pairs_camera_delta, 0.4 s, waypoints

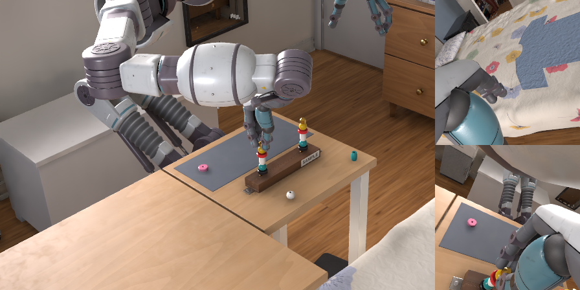R 109 -11 1782, 8 85 52, -48 -43 76, 7, tips 22 43 154, 34 70 156, 9 71 155. L 384 -326 1987, 7 85 52, -87 -20 44, 119, tips 22 14 152, 30 -130 154, 6 -130 154. Camera 1058, -7 -85 -52

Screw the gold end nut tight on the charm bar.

R: position x=+0 y=+0 z=+1 rotation rx=+1.5 ry=+16.9 rz=+10.5 grip=-7 thumb thumb_x=+1 thumb_y=+10 thumb_z=-3 index index_x=-1 index_y=-3 index_z=-2 middle middle_x=-1 middle_y=-3 middle_z=-2 | L: position x=+0 y=+0 z=+0
